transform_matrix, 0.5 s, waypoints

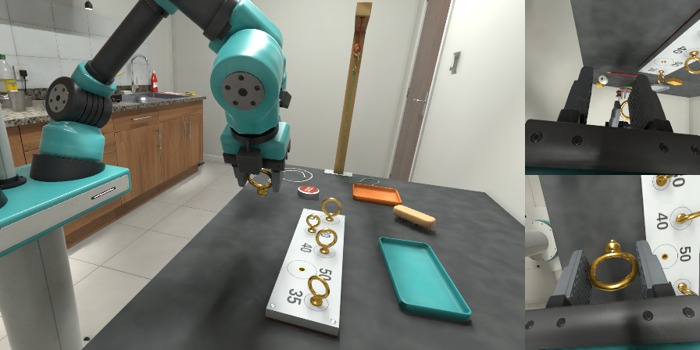R 648 -37 162, 0 49 -87, 100 2 1, 49. L 583 115 152, 0 -59 -81, 100 0 0, 41. Camera 773 -498 331, -24 91 -33, 96 28 6
right matrix: -0.017 1.000 -0.003 0.648 0.874 0.017 0.485 -0.037 0.485 0.006 -0.874 0.162; gripper: 0.049
left matrix: -0.005 1.000 0.001 0.583 0.809 0.004 -0.588 0.115 -0.588 -0.002 -0.809 0.152; gripper: 0.041

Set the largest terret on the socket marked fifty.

right matrix: -0.046 0.999 -0.011 0.721 0.996 0.047 0.070 -0.066 0.070 -0.007 -0.998 0.132; gripper: 0.040
left matrix: -0.004 1.000 0.004 0.539 0.981 0.004 -0.193 0.217 -0.193 0.003 -0.981 0.185; gripper: 0.094
